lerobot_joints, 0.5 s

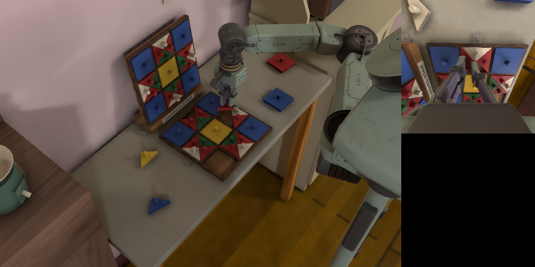R joints 71 100 -79 117 -77 96 -43, 642 -82 76, 0 -1 -100, -100 -1 0, 10. Torso joints 592. Base. Camera 56 736 1133, 41 -48 -77, -77 -64 -1
{"j1.pos": 70.6, "j2.pos": 99.7, "j3.pos": -78.5, "j4.pos": 116.7, "j5.pos": -76.6, "j6.pos": 95.9, "j7.pos": -42.6, "grip.pos": 8, "t1.pos": 592.0, "forward.pos": 0.0, "left.pos": 0.0, "turn_left.pos": 0.0}

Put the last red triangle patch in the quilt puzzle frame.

{"j1.pos": 70.3, "j2.pos": 98.6, "j3.pos": -80.0, "j4.pos": 118.0, "j5.pos": -77.8, "j6.pos": 94.6, "j7.pos": -41.5, "grip.pos": 0, "t1.pos": 592.0, "forward.pos": 0.0, "left.pos": -0.1, "turn_left.pos": 0.0}
